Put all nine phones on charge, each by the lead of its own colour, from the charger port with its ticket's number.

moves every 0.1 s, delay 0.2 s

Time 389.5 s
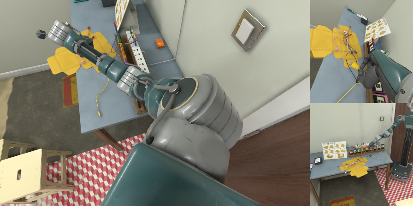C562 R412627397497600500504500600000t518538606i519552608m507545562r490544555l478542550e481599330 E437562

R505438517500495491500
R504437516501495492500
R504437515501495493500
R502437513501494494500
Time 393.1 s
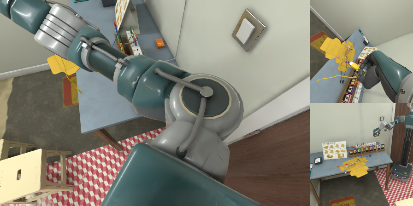C562 R386562376525597508469500595000t518538606i519552609m507545563r490544555l478542550e452554323 E437562

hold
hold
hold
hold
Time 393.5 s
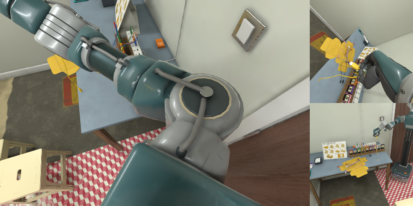C562 R386562376525597508469500595000t518538606i519552609m507545563r490544555l478542550e452554323 E437562

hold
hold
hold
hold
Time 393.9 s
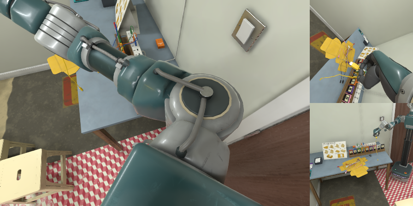C562 R386562376525597508469500595000t518538606i519552609m507545563r490544555l478542550e452554323 E437562

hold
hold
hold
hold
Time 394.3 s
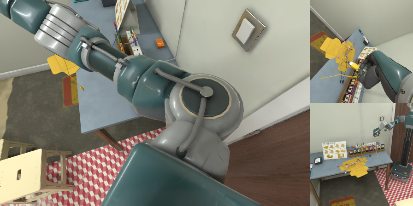C562 R386562376525597508469500595000t518538606i519552609m507545563r490544555l478542550e452554323 E437562

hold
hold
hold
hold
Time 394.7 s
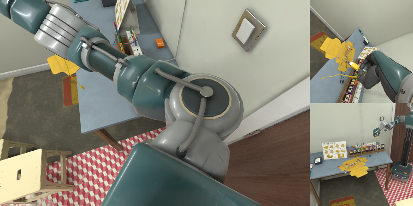C562 R386562376525597508469500595000t518538606i519552609m507545563r490544555l478542550e452554323 E437562

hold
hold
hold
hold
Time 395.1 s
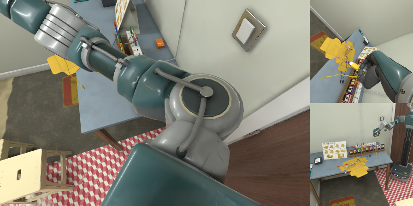C562 R386562376525597508469500595000t518538606i519552609m507545563r490544555l478542550e452554323 E437562

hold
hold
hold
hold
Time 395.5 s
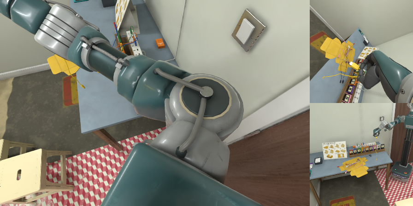C562 R386562376525597508469500595000t518538606i519552609m507545563r490544555l478542550e452554323 E437562

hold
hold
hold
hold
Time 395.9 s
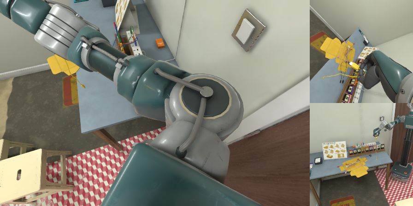C562 R386562376525597508469500595000t518538606i519552609m507545563r490544555l478542550e452554323 E437562

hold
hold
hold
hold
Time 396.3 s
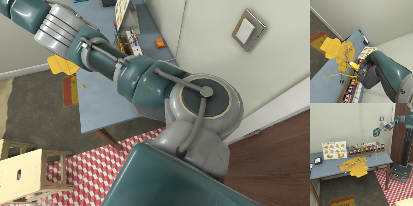C562 R386562376525597508469500595000t518538606i519552609m507545563r490544555l478542550e452554323 E437562

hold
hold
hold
R501510498
R502523498
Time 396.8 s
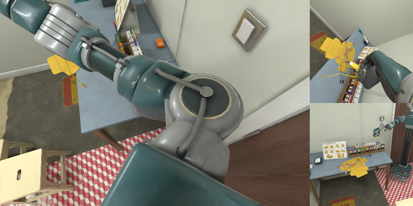C562 R386562376525597508469500595000t518538606i519552609m507545563r490544555l478542550e452554323 E437562

R505537500
R510543502
R523543506500500498500
R536539511501500496500
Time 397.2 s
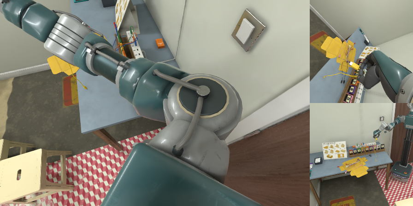C562 R387571377525597508469500595000t518538606i519552609m507545563r490544555l478542550e453562324 E437562

R548531516502500494500
R554524519502500493500
R556520520502500493500t501512493i503488491
R556520519502500493500t501511494i503489492
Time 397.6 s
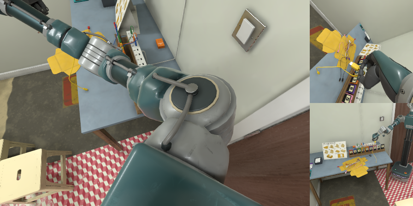C562 R403589383530595510469499595000t518538606i519552609m507545563r490544555l478542550e469582332 E437562

R556520519502500492500
R556520520502500492500e547515516
R556520520502500492500
R556520520502500492500
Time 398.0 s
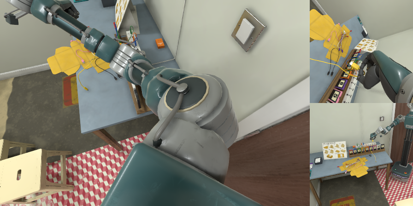C562 R426597392540591513469500595000t518538606i519552609m507545563r490544555l478542550e487592339 E437562

R556520519503500491500
R555520519503500489500
R554520519504501486500
R552521518505501483500
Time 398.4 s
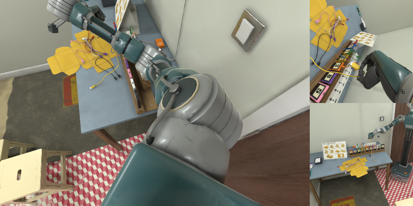C562 R450606401551585517469500595000t518538606i519552609m507545563r490544555l478542550e507596343 E437562

R545520516507500479500
R537519513507500477500
R527519509507499477500
R521521505506500480500
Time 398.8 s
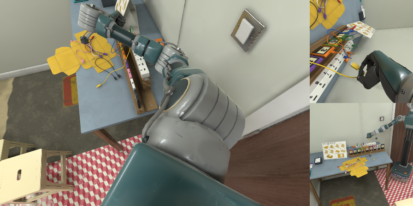C562 R470614410571567523469500595000t518538606i519552609m507545563r490544555l478542550e519596344 E437562

R515521503505500487500
R510519502503500493500
R505511500
R502504498
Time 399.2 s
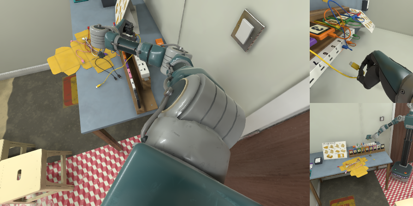C562 R479622413585546527469500595000t518538606i519552609m507545563r490544555l478542550e521597343 E437562

hold
hold
hold
hold
R500499499
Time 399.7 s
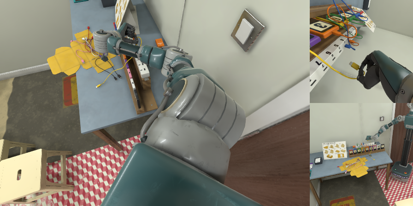C562 R479624413585545527469500595000t518538606i519552609m507545563r490544555l478542550e521598343 E437562

hold
R500499499
hold
hold
R500503499500497495500
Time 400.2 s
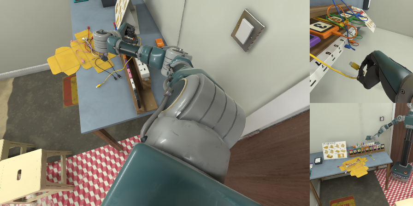C562 R479624413585545527469500595000t518538606i519552609m507545563r490544555l478542550e521598343 E437562

R501507499500493489500t500510495i502490493
R501512499499491485500
R502515499499491485500t500509495i502491494
R501520499500493488500
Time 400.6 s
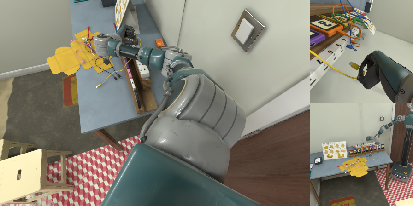C562 R479626414588534534462505593000t518538606i520552609m507545563r490544555l478542550e522598343 E437562

R501522498500495493500
R500521498500497497500
R501515499
R501509498500500500500
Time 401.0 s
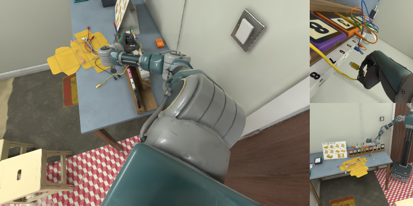C562 R479635414588523541456510589000t518538606i519552609m507545563r490544555l478542550e521600341 E437562

hold
hold
hold
hold
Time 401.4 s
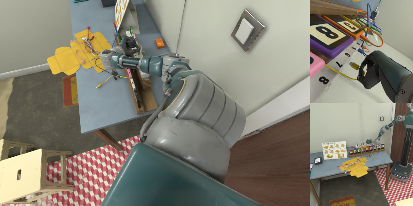C562 R480637414589523541456511589000t518538606i519552609m507545563r490544555l478542550e521601340 E437562

hold
hold
hold
hold
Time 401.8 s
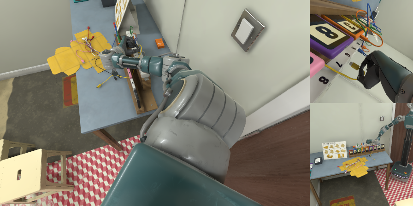C562 R480637414588523541456511589000t518538606i519552609m507545563r490544555l478542550e521601340 E437562

R499499499502498499500
R498500498503496499500
R499501498502497499500
R500502498
R501505499
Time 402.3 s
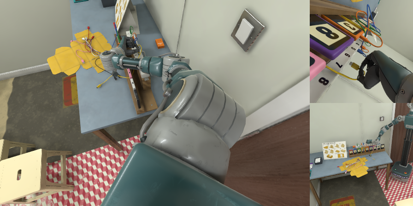C562 R479637414588521543454509588000t518538606i519552609m507545563r490544555l478542550e521602340 E437562

R501507499
R501504499501500500500
Rt501509495
Rt501511494i502489492
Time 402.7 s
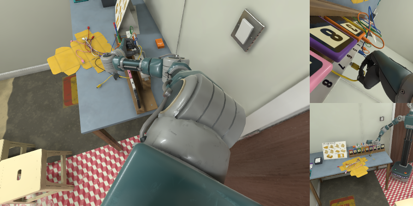C562 R479639415587520544453509588000t518538606i519552609m507545563r490544555l478542550e521602340 E437562

Rt502512493i503487491
R500502498t502515491i503485489
R500502497504500502500t502516490i503484488
R500502497507500504500t502517489i504483487
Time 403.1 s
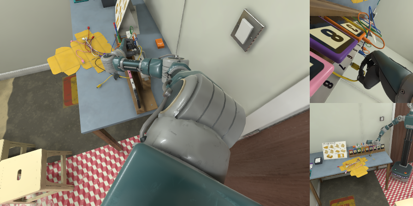C562 R479639415587520544453508588000t518538606i519552609m507545563r490544555l478542550e520602340 E437562

R501504497506500503500
R501507498
R500509498
R500510498
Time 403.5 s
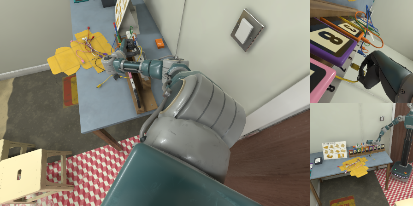C562 R479640415587520546453500589000t517538606i519552609m507545563r490544555l478542550e520603339 E437562

R500508499
hold
hold
R501504499
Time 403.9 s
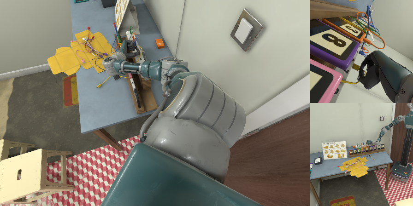C562 R479641415587520546453499589000t516538606i519552609m507545563r490544555l478542550e519604339 E437562

R501502498l500500501
R500500498t503512493i503489492m500500502r500498502l501500501
R500499498t502501499i500501497m500499503r500496504l501498505
Rt501494500i499510499m499499509r500499506l501498507
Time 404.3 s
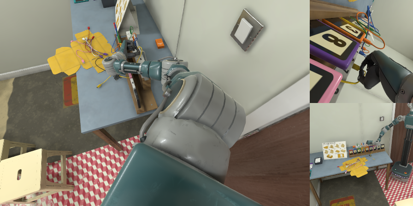C562 R479641415587520546453500588000t516538606i519552609m507545563r490544555l478542550e520604339 E437562

Rt501492501i499511499m500499506r500499508l501498506
Rt501492501i499509501m500500503
Rt500497500m500500502r500499503l500500502
Rm500500504r500500502
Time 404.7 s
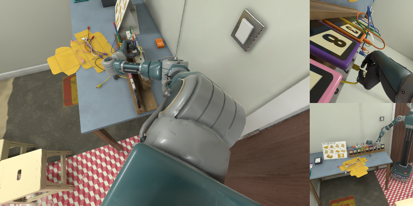C562 R479641414587520546453500588005t517532607i518562607m506544570r490541564l479539558e520604338 E437562

Rr500500501l500500501
R500497498
R496490496i500499500e499495504
R490480493500500501500
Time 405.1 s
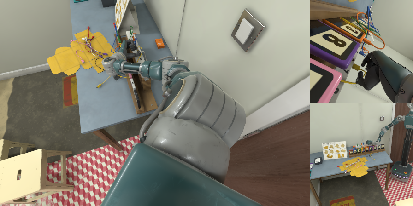C562 R479641414587520546453500588008t518531606i518564608m507544574r490540566l478539559e520604338 E437562

R485471491498500505500
R483466490495500510500
R485466491491500517500
R488471492489500521500
